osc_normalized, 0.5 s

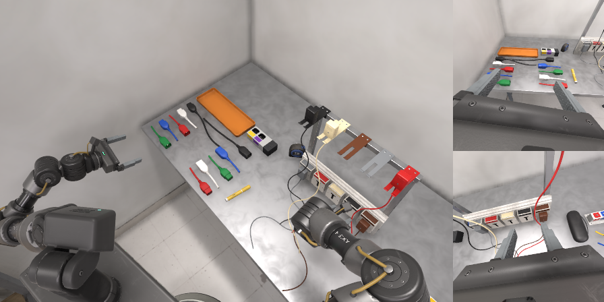R 635 -271 248, 73 -16 -66, -22 -98 0, 50. L 404 470 268, 91 -16 -38, -25 -95 -19, 110. Camera 128 -306 1191, 42 41 -81, 62 -78 -7

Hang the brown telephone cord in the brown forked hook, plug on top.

[-0.071, -0.291, -0.337, 0.000, 0.000, 0.000, 0.09, 0.001, 0.000, 0.000, 0.000, 0.000, 0.000, -1.00]
